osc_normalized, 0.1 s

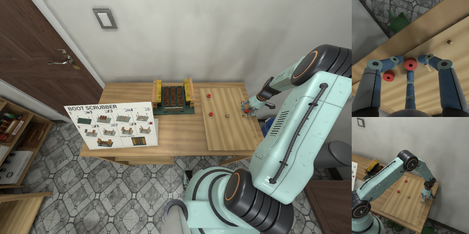R 467 -299 28, 1 0 -100, -47 88 -1, 38, tips 0 -26 147, 24 14 146, -23 13 147. Base. Head 0 62. Camera 34 210 741, 47 0 -88, 0 -100 0

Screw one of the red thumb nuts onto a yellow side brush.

[0.000, 0.000, 0.000, 0.000, 0.000, 0.000, 0.59, 0.000, 0.015, 0.000, -0.010, -0.005, 0.000, 0.013, -0.007, -0.003, 0.000, 0.000, 0.000, 0.000, 0.000]
